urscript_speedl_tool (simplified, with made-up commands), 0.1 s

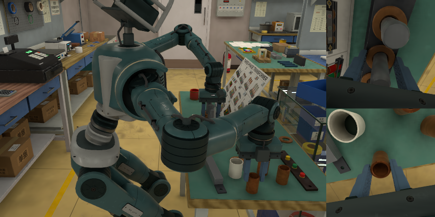R 262 475 659, 0 100 0, 100 0 -2, 34. L 209 480 1101, 0 100 -1, -100 0 2, 50. Base. Camera 525, 0 37 93, 100 0 0

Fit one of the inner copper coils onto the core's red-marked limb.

right: speedl(in_tool([0.000, 0.000, 0.000, 0.00, 0.00, 0.00]), a=5)
right: rq_move(188)
left: speedl(in_tool([0.000, 0.000, 0.000, 0.00, 0.00, 0.00]), a=5)
left: rq_move(149)
set_base([0.000, 0.000, 0.00])
